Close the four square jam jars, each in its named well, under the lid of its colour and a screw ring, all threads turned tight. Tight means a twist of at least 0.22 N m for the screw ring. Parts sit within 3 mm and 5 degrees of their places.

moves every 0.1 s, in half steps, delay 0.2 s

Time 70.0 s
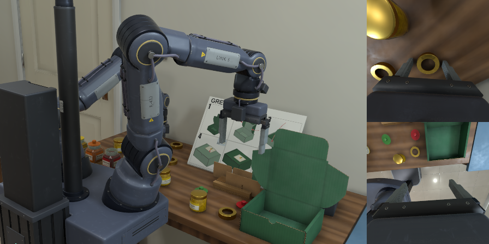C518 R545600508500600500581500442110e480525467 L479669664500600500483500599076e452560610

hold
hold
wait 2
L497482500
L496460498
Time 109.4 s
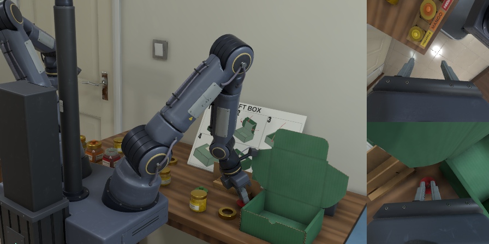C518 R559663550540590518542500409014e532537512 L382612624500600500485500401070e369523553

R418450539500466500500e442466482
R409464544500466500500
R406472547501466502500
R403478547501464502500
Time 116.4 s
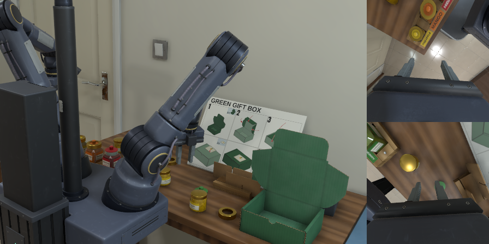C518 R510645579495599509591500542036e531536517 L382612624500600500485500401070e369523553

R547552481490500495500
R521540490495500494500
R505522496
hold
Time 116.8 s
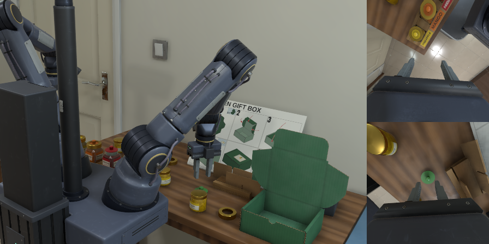C518 R524656573499600501591501542036e537542517 L382613624500600500485500401070e369523553

R499498498500500500500
hold
hold
hold
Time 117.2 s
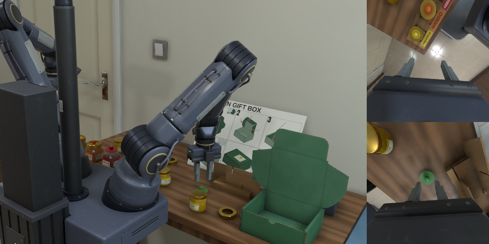C518 R524657573500600500591500542036e538543520 L382613624500600500485500401070e369523553

hold
R497500500
hold
hold
R499498498
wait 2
R499506498
R499518498
R496532498
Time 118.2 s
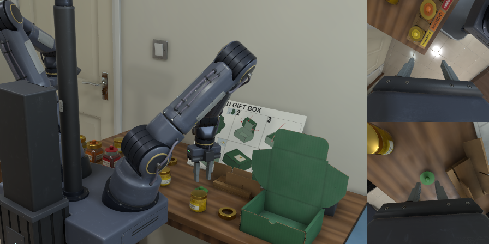C518 R524658573500600500591500542036e538543520 L382613624500600500485500401070e369523553

R496540498
R497536500
R499524498
R499512498
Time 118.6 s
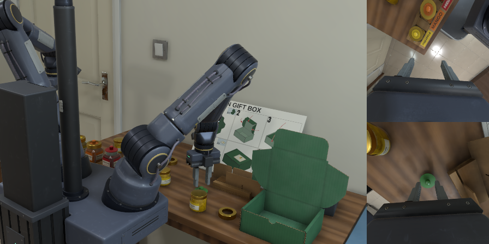C518 R523664573500600500591500542036e539546524 L382613624500600500485500401070e369523553

R500502497
hold
R499498498500500500472
hold
hold
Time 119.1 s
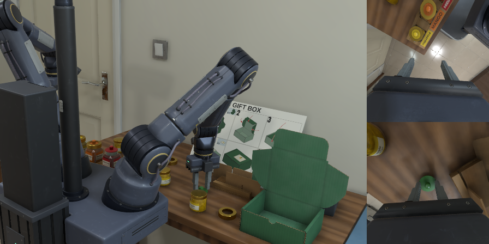C518 R523667573500600500591500542036e540548526 L382613624500600500485500401070e369523553

hold
hold
hold
hold
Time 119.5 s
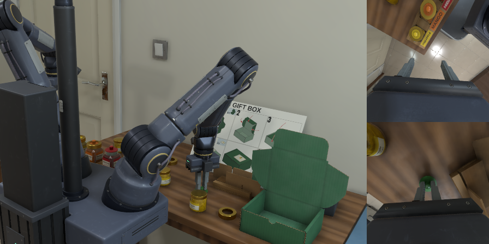C518 R523667573500600500591500542014e540548526 L382613624500600500485500401070e369523553

hold
R500484497
R496466498
R481442503
R462430511
R439430518e471470491
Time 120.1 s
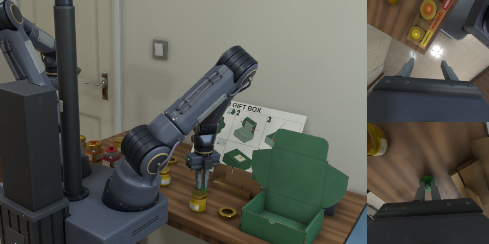C518 R523664573500600500591500542014e539546524 L382613624500600500485500401070e369523553

R422440523e471478506
R413452525e470484523
R410460528e471488533
R406466529
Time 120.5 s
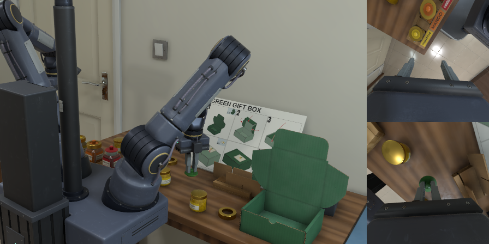C518 R511650577500600500591500542014e533539522 L382613624500600500485500401070e369523553

R403472528
R403474528
R401472530
R401476530
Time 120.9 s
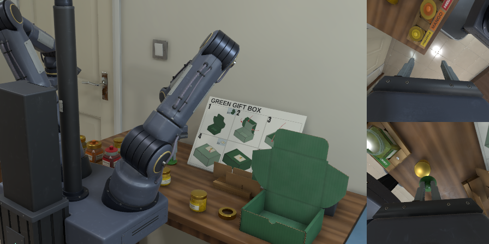C518 R492643583500600500591500542014e526537530 L382613624500600500485500401070e369523553

R403478528
R407484527
R412492526e455514555
R433504518e466516546
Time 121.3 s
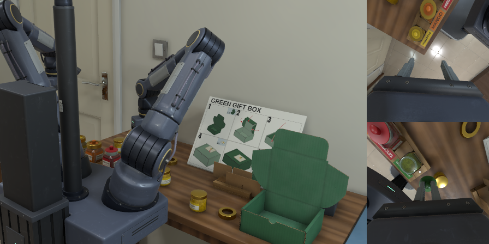C518 R471638590500600500591500542014e516537542 L382613624500600500485500401070e369523553

R463512509
R484510503
hold
hold
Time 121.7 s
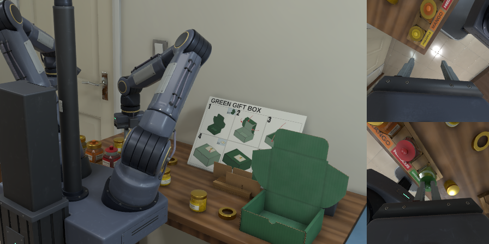C518 R457638594500600500591500542014e509539551 L382613624500600500485500401070e369523553

hold
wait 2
R502498496
hold
R502498496
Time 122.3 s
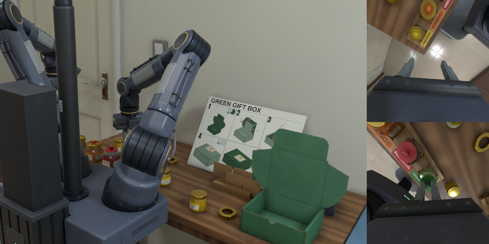C518 R456639594500600500591500542014e508540551 L382613624500600500485500401070e369523553

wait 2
R502508499
R502516499
R500522497
R500522497
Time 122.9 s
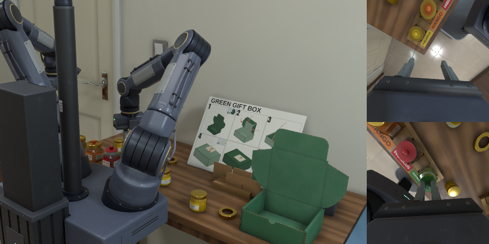C518 R457639594500600500591500542014e509540551 L382613624500600500485500401070e369523553

R500522497
R500518497
R500510497
R500502497
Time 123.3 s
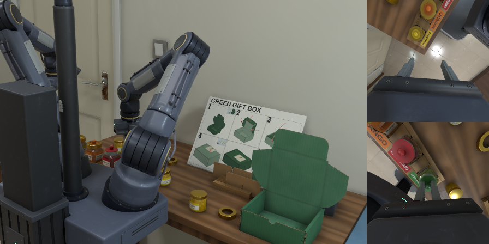C518 R457644594500600500591500542014e508542554 L382613624500600500485500401070e369523553

hold
hold
R500500497500500500516
hold
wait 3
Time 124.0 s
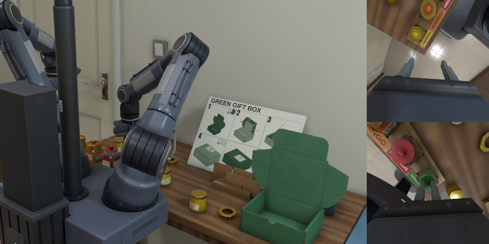C518 R457645594500600500591500542019e508542555 L382613624500600500485500401070e369523553

hold
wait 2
R502484499
R505470503500498500540
R524468524500488500540 L500498497
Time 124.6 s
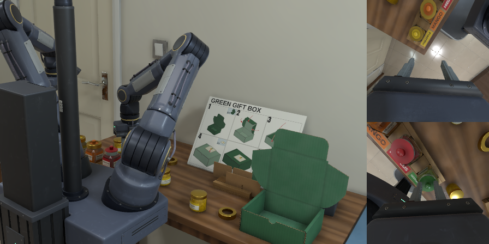C518 R457645594500600500591500542030e508542555 L382613624500600500485500401070e369523553

R543478547500476500540
R558492564500468500540
R563502570500466500540e538540520
R566510570500466500500
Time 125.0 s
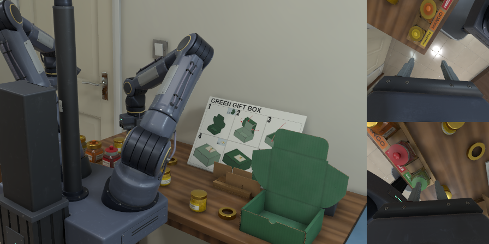C518 R463640601500600500585500552043e511542553 L382613624500600500485500401070e369523553

R566514570500466500500
R563518570503466500500
R562522568503466500500
R563530567502464499500
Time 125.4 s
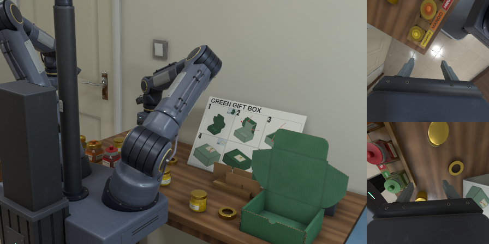C518 R477642617500600499569501572075e518551558 L382613624500600500485500401070e369523553

R558538564502466499500
R550550555502468499500
R539558543502468499500e509564529
R525552526503476500500
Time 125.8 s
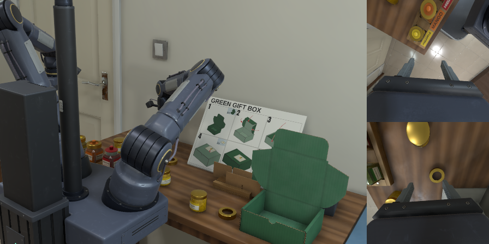C518 R489649631500600499549501587075e521562564 L382613624500600500485500401070e369523553

R509538511503484500500
R501518502
hold
R500498497500500500500
